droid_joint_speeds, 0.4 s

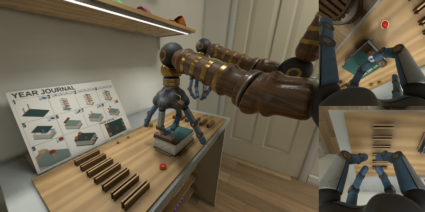R joints 47 13 -44 103 9 -112 -46, 588 -327 958, -1 0 -100, 70 71 -1, 37, tips 0 -29 179, 29 0 178, 0 28 179, -29 0 178. L joints -34 4 14 102 -1 -106 -68, 531 75 901, 0 0 -100, -5 100 0, 15, tips 0 17 162, 129 0 171, 0 -17 162, -121 0 174. Torso joints 577. Base. Camera 249 504 1168, 59 -75 -30, -79 -61 -1

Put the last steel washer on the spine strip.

[0.00, 0.00, 0.00, 0.00, 0.00, 0.00, 0.00, 0.81, 0.000, 0.000, 0.000, 0.000, 0.000, 0.000, 0.000, 0.000, 0.000, 0.000, 0.000, 0.000, -0.03, 0.00, -0.04, -0.01, -0.01, 0.00, -0.05, 1.00, 0.000, 0.000, 0.000, 0.000, 0.000, 0.000, 0.000, 0.000, 0.000, 0.000, 0.000, 0.000, 0.000, 0.000, 0.000, 0.000]
